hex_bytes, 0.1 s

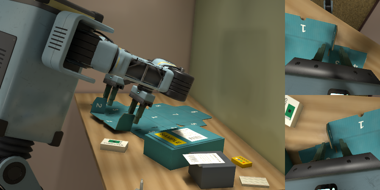R -1 586 1745, -32 94 -13, -50 -5 87, 44. L -118 586 1954, -27 93 -23, -52 6 85, 44. Base. Camera 1444, 2 27 96, 100 -7 0

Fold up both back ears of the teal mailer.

7087AF7C67DB77B8099997068507C880F78180C998800800800
